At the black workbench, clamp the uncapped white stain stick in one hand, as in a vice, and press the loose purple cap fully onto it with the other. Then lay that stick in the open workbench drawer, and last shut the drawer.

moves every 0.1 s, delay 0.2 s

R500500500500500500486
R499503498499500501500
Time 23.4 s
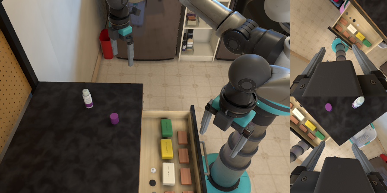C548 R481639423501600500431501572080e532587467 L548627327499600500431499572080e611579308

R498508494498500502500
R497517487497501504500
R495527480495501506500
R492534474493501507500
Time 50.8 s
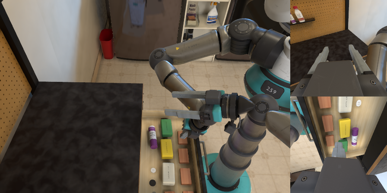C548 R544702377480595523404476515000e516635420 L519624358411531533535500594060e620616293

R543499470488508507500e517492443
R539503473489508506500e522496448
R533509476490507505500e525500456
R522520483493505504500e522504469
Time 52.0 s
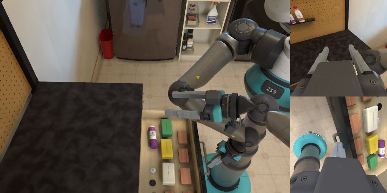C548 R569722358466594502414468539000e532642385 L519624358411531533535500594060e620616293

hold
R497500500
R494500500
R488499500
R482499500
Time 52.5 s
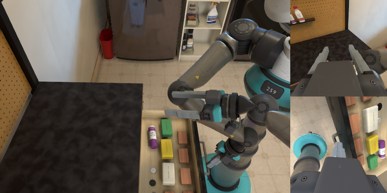C548 R568722358466594501414468539000e532643386 L519624358411531533535500594060e620616293

R475500501
R463500501
R448500502
R442500502
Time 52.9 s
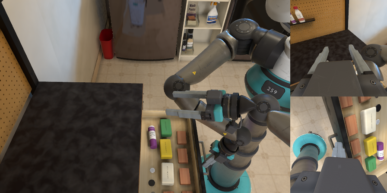C548 R563722358468595501413470538000e528640390 L520624358411531533535500594060e620616293

R442500502
R443500503e487484521
R442500503
R441500503
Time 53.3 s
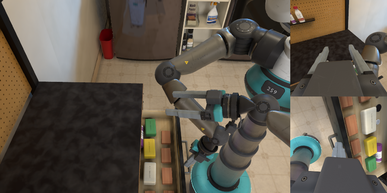C548 R543722358469595501412471539000e521635400 L520624358411531533535500594060e620616293

R442500504
R443499504
R447499504
R453499505501502504500
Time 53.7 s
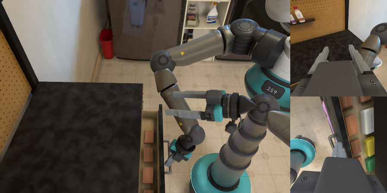C548 R524722358469595500412471539000e517629409 L520624358411531533535500594060e620616293

R462499505
R468499505
R473499505
R475499505
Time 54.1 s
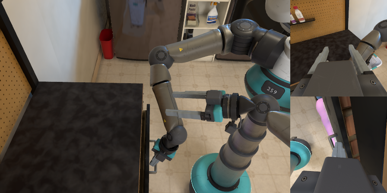C548 R510722358468595500413471539000e515628413 L520624358411531533535500594060e620616293

R477499505e499496500
R479499505
R481499505
R484499505
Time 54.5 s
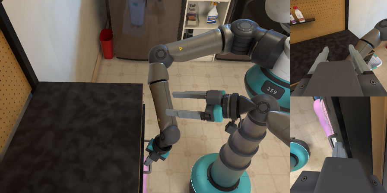C548 R504722358468595500413471539000e515627414 L520624358411531533535500594060e620616293

hold
hold
R493496505501502503540
R499492504501502503540
R512486503501501503540
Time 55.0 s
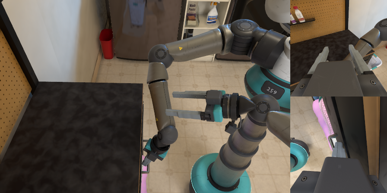C548 R503722358468595500413471539000e515627414 L520624358411531533535500594060e620616293

R526482500500501502540
R532481498500501501540
R531482498501500500540
R523488499501500500540
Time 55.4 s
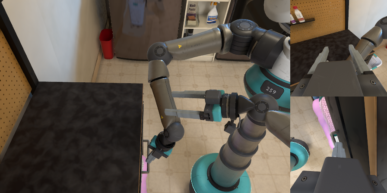C548 R508717360466594501414469540000e514624414 L519624359411531533535500594060e620616293

R515492500500500500540
R507496500500500500535
R502499500
hold
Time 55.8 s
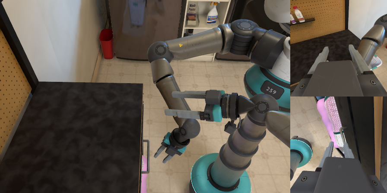C548 R519711359466594501414468539034e515623413 L519624358411531533535500594060e620616293

hold
hold
hold
hold
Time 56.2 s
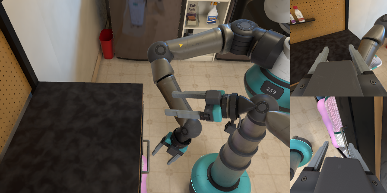C548 R519711359466594502414468540060e515623412 L519624358411531533535500594060e620616293

hold
hold
hold
hold
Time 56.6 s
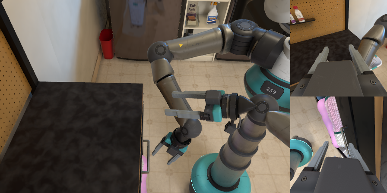C548 R519711359466594502414468539060e515623412 L519624358411531533535500594060e620616293

hold
hold
hold
hold
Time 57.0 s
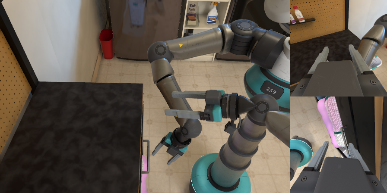C548 R519711359466594502414468539060e515623412 L519624358411531533535500594060e620616293

done
